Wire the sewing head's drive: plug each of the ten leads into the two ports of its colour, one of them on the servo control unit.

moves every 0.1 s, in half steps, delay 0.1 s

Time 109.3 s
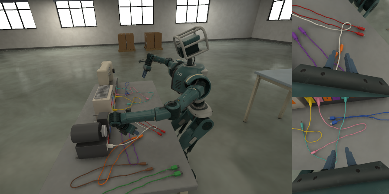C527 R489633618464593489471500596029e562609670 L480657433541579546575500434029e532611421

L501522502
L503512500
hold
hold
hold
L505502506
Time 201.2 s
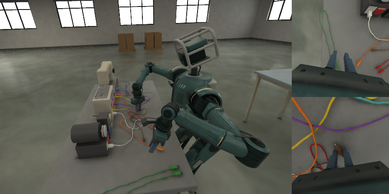C527 R480673519502600499574500567023e506598588 L503635377463593501505501600024e587607344

hold
R500500500
hold
hold
hold
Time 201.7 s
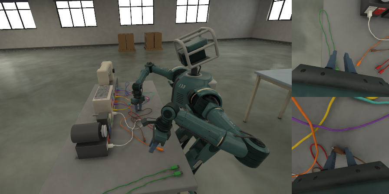C527 R480673519501600499574500567029e506598588 L503635377463593501505501600024e587607344

hold
R500498500
R502490499
R502480496501498502500
R504460489508486509500
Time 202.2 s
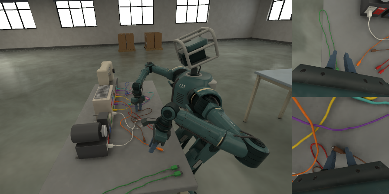C527 R480671519501600499574500567029e506598588 L503635377463593501505501600024e587607344

R503446482516472518500
R497444476524458530500
R491452471529448539500
R487462467527442546500e473458449
R484472461521442548500
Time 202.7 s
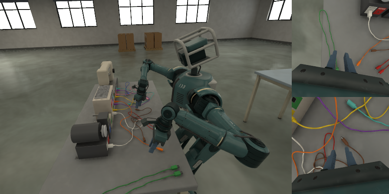C527 R479657512468594514540500592029e499587577 L503635377463593501505501600024e587607344

R484478458514448543500
R486484457509456537500
R486486459504472526500
R487486467501486513500
R489490478
